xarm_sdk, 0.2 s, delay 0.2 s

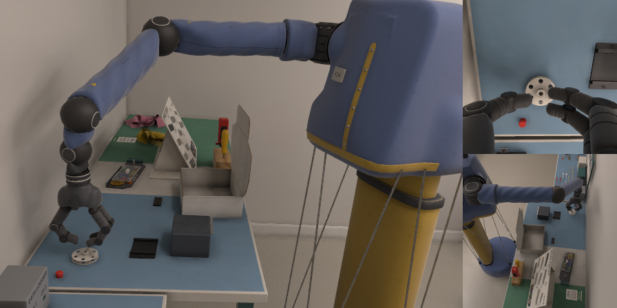R 897 -85 48, -4 1 -100, -93 36 4, 24, tips 0 -24 159, 15 22 160, -15 22 160. Camera 981 964 666, -41 -85 -32, -91 41 8
arm.set_servo_cartesian([897.4, -84.6, 48.0, 177.8, -0.3, -111.3])
arm.set_gripper_position(134)
arm.move_thumb(0.0, -24.4, 158.5)
arm.move_index(15.2, 22.3, 160.1)
arm.move_middle(-15.2, 22.0, 160.1)

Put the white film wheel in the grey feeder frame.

arm.set_servo_cartesian([898.1, -83.8, 45.5, 177.7, -0.3, -111.3])
arm.set_gripper_position(136)
arm.move_index(15.2, 22.5, 160.2)
arm.move_middle(-15.2, 21.5, 159.3)
